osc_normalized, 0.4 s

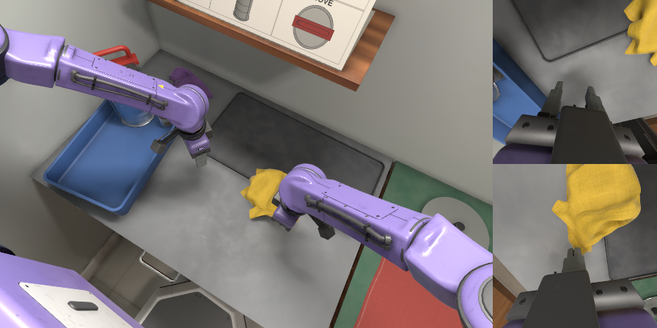R 463 -74 84, 0 0 -100, 100 -6 0, 1. L 478 214 102, 0 0 -100, -49 -87 0, 45. Base. Camera 219 -79 798, 40 22 -89, 55 -84 4

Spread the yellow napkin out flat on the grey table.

[-0.094, -0.209, 0.088, 0.001, 0.004, -0.057, 1.00, 0.000, 0.000, 0.000, 0.000, 0.000, 0.000, 0.04, 0.000, 0.000, 0.000]
